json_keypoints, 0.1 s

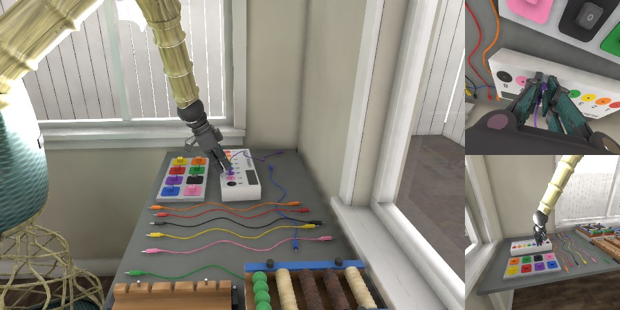R 726 -24 85, 41 -12 -91, 31 95 2, 11. Camera 391 -962 574, 34 85 -41, 93 -38 -2
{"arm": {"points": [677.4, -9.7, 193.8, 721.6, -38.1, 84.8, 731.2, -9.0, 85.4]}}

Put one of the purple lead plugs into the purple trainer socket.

{"arm": {"points": [680.3, -10.8, 183.9, 723.4, -33.2, 73.7, 729.7, -14.2, 74.1]}}
